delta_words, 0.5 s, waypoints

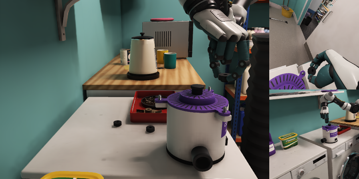R 195 116 498, 1 100 0, 59 0 -81, 21, tips 15 27 124, 24 63 125, 6 63 125, -10 42 56, -22 41 51. Base. Camera 354, -1 28 96, 100 3 0

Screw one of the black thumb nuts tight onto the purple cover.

R right 2 down 20 near 4 tipaway 0 close 15t501513497i499494498m500493498r500500500l501499501 B500500500
